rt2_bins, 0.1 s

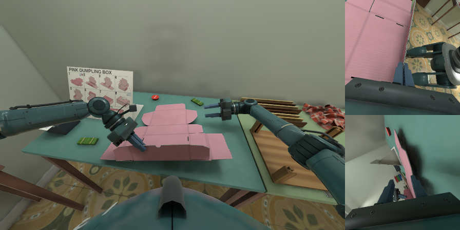R 599 -191 97, 13 95 -27, -22 -24 -95, 44. L 358 114 120, -31 -65 -69, -94 10 32, 2. Base. Head 0 42. Camera 113 0 510, 74 0 -67, 0 -100 0

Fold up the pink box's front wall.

0 128 128 128 128 128 128 153 123 130 134 124 116 131 255 128 128 128 128 128
